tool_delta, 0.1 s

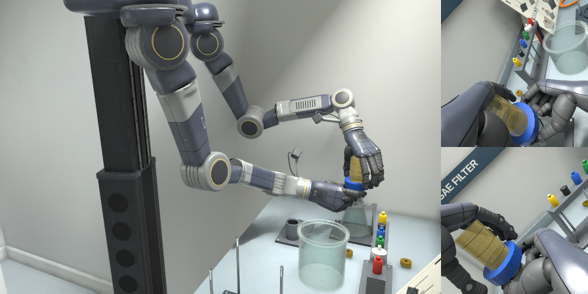R 380 413 929, 90 18 39, 39 0 -92, 21, tips 15 22 124, 15 72 125, 6 44 65, -10 42 58, -22 41 53. L 381 376 931, 0 100 0, -24 0 97, 81, tips 16 1 124, 21 -94 125, 4 -94 125, -13 -95 121, -28 -96 107. Base. Camera 555, -1 28 96, 100 4 0

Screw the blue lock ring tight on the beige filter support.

R500501499500500500485t501514497i501490498m500501499r500501499l500500499 L500499500500500478484t499488500i500511500m500511500r500512500l500510503 B500500500
